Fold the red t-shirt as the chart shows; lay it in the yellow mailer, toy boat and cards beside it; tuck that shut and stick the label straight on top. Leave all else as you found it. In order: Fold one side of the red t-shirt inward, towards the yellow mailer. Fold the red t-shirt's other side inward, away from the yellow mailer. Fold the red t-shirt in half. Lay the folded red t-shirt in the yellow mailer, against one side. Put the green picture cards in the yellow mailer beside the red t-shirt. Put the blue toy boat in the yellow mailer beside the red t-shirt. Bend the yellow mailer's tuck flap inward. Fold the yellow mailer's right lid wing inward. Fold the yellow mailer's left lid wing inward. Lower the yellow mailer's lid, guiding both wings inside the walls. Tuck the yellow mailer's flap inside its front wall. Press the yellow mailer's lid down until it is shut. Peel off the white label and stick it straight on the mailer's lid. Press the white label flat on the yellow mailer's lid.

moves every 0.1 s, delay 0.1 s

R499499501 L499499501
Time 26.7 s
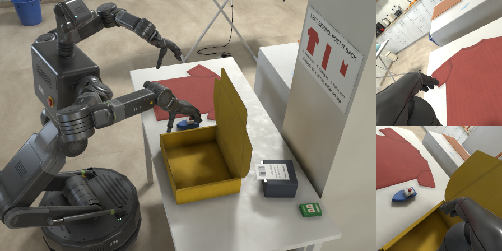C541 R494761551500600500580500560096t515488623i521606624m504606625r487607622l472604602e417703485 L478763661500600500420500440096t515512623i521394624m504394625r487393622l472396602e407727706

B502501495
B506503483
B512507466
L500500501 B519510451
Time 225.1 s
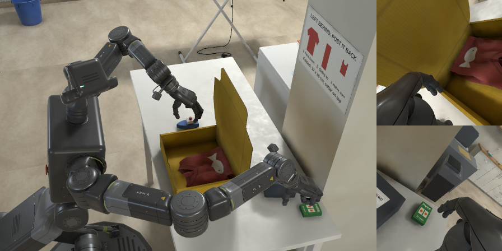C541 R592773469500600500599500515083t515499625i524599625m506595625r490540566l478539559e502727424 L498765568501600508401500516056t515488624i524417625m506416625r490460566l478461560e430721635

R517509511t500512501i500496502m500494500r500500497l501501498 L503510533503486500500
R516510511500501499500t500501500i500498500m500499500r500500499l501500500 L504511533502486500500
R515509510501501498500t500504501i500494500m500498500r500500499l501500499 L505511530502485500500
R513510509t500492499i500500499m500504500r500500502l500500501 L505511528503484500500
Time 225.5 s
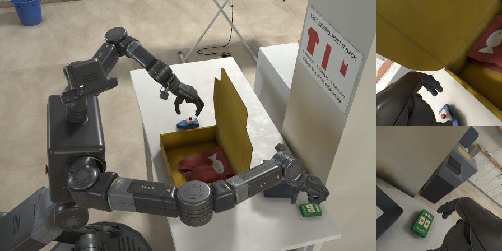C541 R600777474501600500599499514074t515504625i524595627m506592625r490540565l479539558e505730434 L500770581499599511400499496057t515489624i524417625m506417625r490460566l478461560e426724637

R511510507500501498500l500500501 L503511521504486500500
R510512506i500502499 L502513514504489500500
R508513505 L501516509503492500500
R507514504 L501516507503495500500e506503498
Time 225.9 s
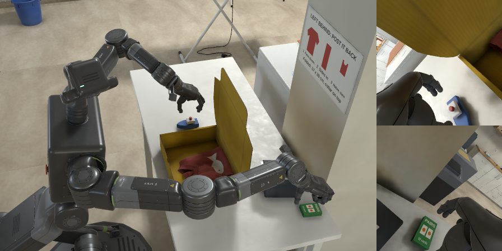C541 R604781476503600500599497513082t515498625i524595626m506595625r490540566l479539559e506732440 L502774588497599514402500479057t515489624i524417625m506417625r490460566l478461560e427725637

R504509502 L500511504502497500500e504499498
L500503501501499500500e503500499
Le502500499
hold
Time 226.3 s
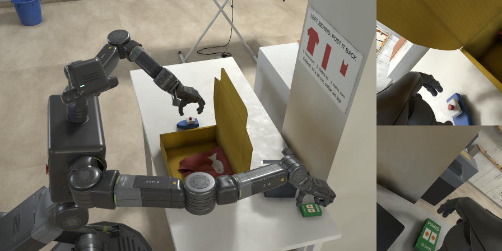C541 R606785478503600500599497513083t515498625i524595625m506595625r490540566l479539560e507736445 L502779590496599517403500474057t515489624i524417625m506417625r490460566l478461560e428726636

hold
R498500500 L499501499
R498503500 L499503499
R499504499 L499505499
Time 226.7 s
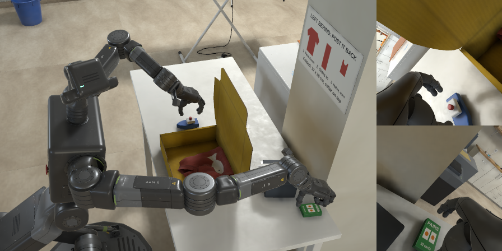C541 R606786478503600500599497513083t515498625i524595625m506595625r490540566l479539560e507736445 L502780590495599517403500474057t515489624i524417625m506417625r490460566l478461560e428726636

R499504499 L499505499
R499504500 L499505499
R499505500 L499505499
R499505500 L499505499
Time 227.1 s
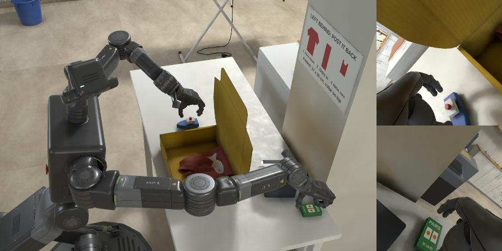C541 R606788478503600500599497513083t515498625i524595625m506595625r490540566l479539560e507736445 L502782590495599517403500474057t515489624i524417625m506417625r490460566l478461560e428727636

R499505499 L499505500
R498504499 L499505500
R498504499500500501500 L499505500
R499504499 L499505499
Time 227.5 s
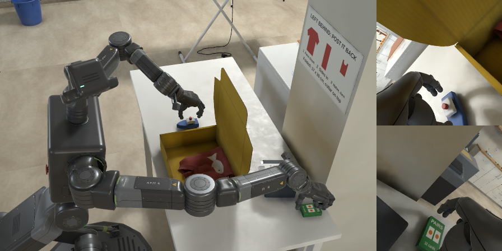C541 R606790478503600500599497513083t515498625i524595625m506595625r490540566l479539560e507738446 L502784590495599517403500474057t515489624i524417625m506417625r490460566l478461560e429728636

R499505500 L500505499
R499505500 L500505499
R498505500 L500505499
R498504500 L499505499
